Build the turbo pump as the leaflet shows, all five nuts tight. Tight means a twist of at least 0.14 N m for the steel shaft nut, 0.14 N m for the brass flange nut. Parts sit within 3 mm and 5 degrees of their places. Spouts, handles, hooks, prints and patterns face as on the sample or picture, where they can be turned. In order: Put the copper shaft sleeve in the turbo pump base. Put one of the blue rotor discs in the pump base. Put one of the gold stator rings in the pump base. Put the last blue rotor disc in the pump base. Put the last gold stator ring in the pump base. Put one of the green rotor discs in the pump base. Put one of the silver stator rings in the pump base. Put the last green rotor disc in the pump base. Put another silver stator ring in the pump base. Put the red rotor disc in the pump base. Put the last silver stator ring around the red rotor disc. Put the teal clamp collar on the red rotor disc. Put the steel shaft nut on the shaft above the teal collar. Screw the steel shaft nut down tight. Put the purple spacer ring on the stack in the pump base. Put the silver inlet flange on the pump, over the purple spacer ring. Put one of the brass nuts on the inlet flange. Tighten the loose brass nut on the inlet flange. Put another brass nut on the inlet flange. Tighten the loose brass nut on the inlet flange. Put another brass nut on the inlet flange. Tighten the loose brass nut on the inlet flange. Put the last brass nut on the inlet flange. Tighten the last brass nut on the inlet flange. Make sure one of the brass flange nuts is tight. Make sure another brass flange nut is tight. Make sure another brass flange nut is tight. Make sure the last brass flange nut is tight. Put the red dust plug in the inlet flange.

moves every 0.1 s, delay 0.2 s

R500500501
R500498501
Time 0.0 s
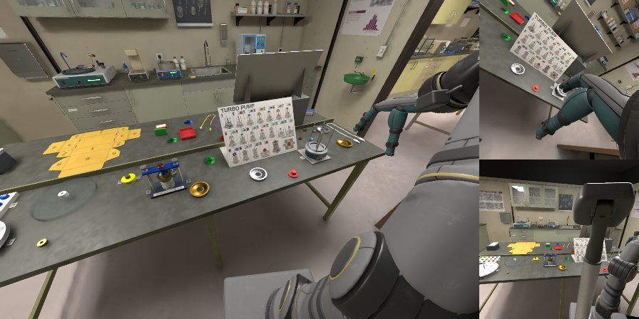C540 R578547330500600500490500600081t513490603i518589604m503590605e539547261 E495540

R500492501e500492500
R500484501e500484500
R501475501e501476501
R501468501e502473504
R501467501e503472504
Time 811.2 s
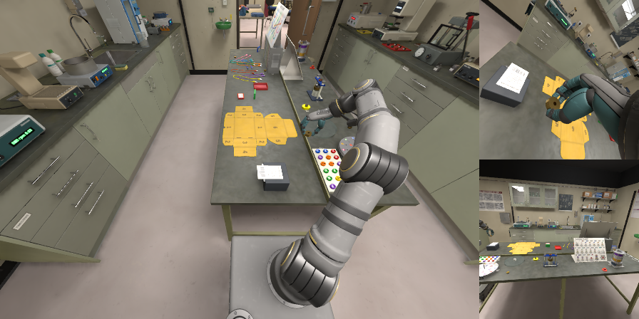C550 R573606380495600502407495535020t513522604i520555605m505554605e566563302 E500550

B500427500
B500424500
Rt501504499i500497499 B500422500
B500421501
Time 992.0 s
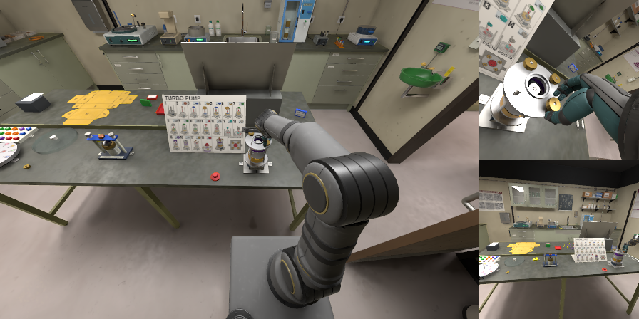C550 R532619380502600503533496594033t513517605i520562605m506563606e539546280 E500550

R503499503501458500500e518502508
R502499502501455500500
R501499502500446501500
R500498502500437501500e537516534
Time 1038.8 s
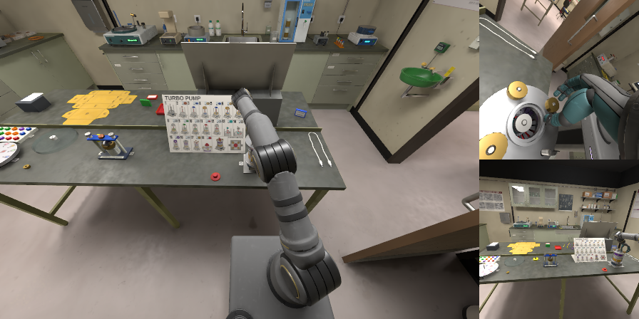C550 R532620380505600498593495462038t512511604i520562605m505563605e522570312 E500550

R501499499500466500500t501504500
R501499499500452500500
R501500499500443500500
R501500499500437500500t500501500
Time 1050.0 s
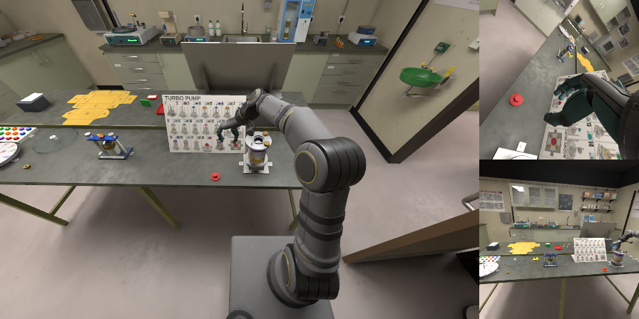C550 R490612375495600501404495527038t513514604i520564605m505565605e540553296 E500550

B501523500
B501529499
B502534499
B502540499
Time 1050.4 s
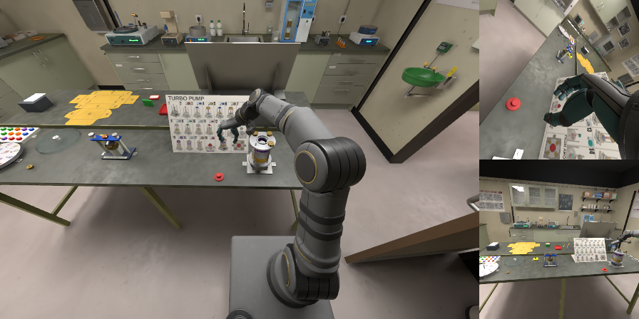C550 R490612375495600501404495527038t513514604i520564605m505565605e540553296 E500550

B502545500
B503550499
B503554499
B503559499
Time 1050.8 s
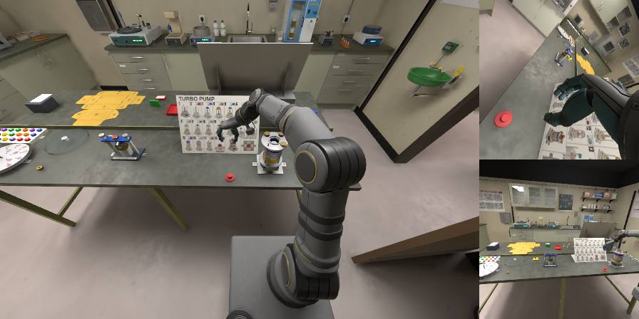C550 R490612375495600501404495527038t513514604i520564605m505565605e540553296 E500550

B503563499
B504566499
B504569499
B504572499
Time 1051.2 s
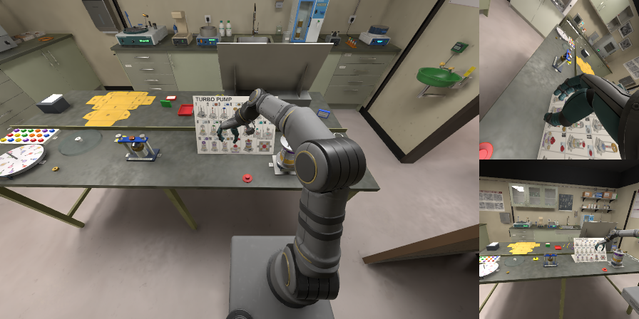C550 R490612375495600501404495527038t513514604i520564605m505565605e540553296 E500550

B504575499
B504577499
B504579499
B504580499
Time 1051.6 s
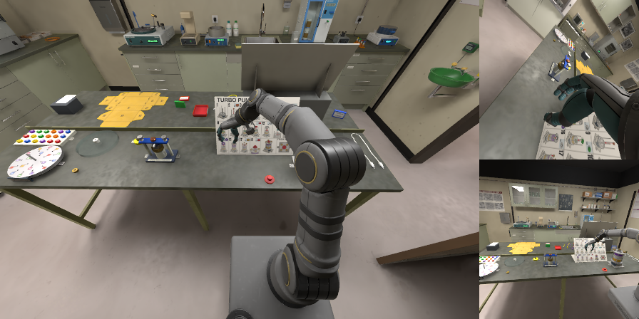C550 R490612375495600501404495527038t513514604i520564605m505565605e540553296 E500550

B504580499
B504580499
B504580499
B504580499
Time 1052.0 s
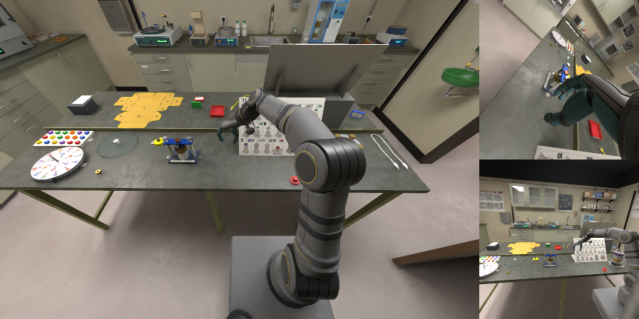C550 R490612375496600501404495527038t513514604i520564605m505565605e540553296 E500550

B504578499
B504577499
B504575499
B504572499
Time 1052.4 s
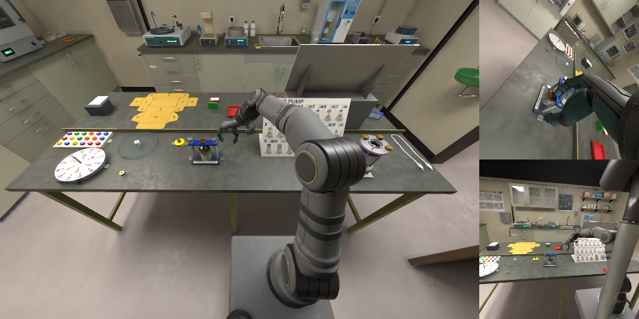C550 R490612375496600501404495527038t513514604i520564605m505565605e540553296 E500550

B504569499
B503566499
B503562499
B503558499
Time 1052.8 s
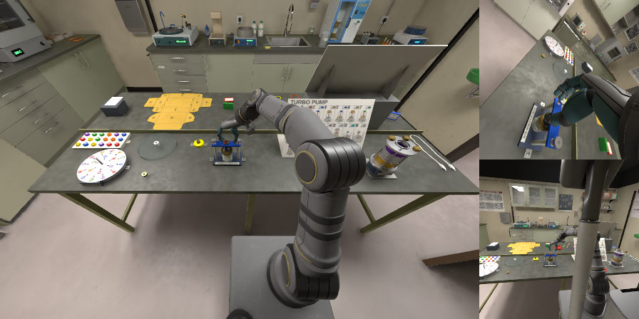C550 R490612375496600501404495527038t513514604i520564605m505565605e540553296 E500550

B503554499
B503550499
B503544499
B502539499
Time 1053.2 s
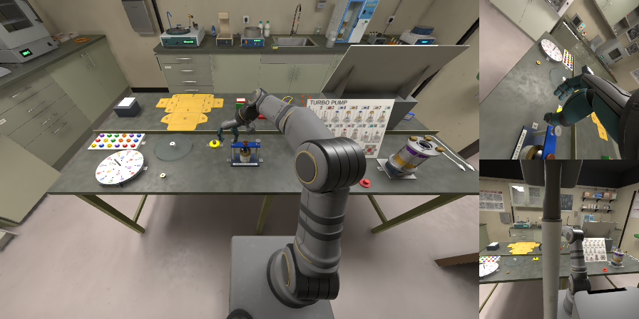C550 R491612375496600501404495527038t513514604i520564605m505565605e540553296 E500550

B501533500
B501528500
B501522500
B501517499
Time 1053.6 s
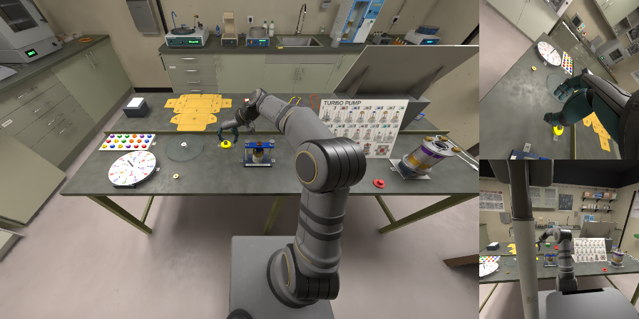C550 R491612375496600501404495527038t513514604i520564605m505565605e540553296 E500550

B501510500
B501505500
B500503500
B500507500
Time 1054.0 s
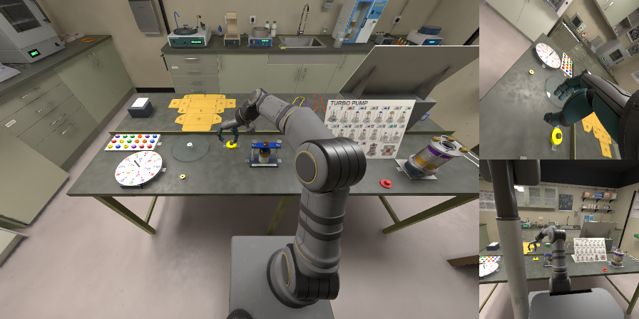C550 R491612375496600501404496527038t513514604i520564605m505565605e541553296 E500550

B500514500
B501520500
B502526499
B502531499
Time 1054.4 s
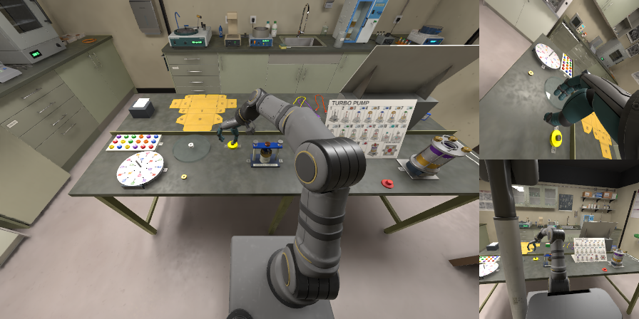C550 R490612375495600501404495527038t513514604i520564605m505565605e539553296 E500550

B502537499
B502542500
B502547499
B503552499
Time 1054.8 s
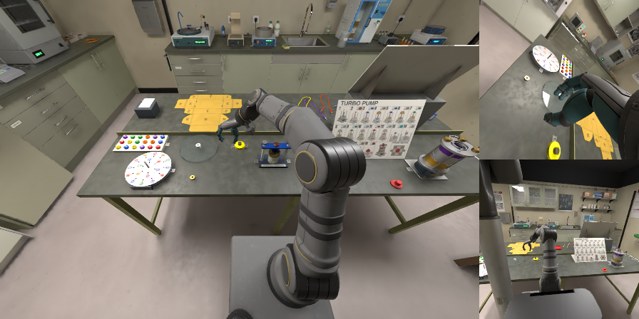C550 R490612375495600501404495527038t513514604i520564605m505565605e540553296 E500550

B503556499
B503561499
B503564499
B504568499
